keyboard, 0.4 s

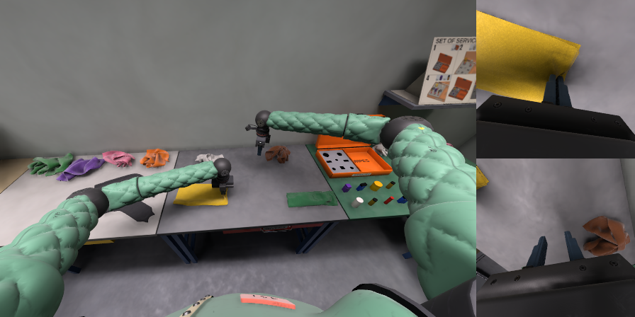R 128 619 693, 0 100 0, 26 0 97, 35. L -82 757 502, -3 100 0, 100 3 5, 3. Base. Head -5 44. Camera 1581, 0 70 71, 100 0 0

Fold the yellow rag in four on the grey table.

L> d2 f3 z25
